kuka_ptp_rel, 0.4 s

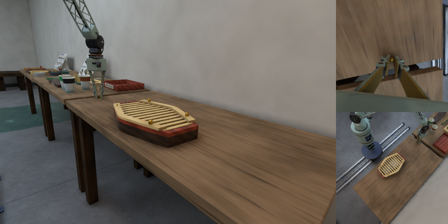R joints -36 59 80 0 41 147, 780 535 24, 0 0 -100, -93 36 0, 15. Torso joints 144. Camera 273 -741 307, 64 71 -29, 75 -66 4

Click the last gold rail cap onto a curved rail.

PTP_REL {A1 0.00, A2 -0.52, A3 0.16, A4 0.00, A5 0.32, A6 0.00}
GRIP(0.0)
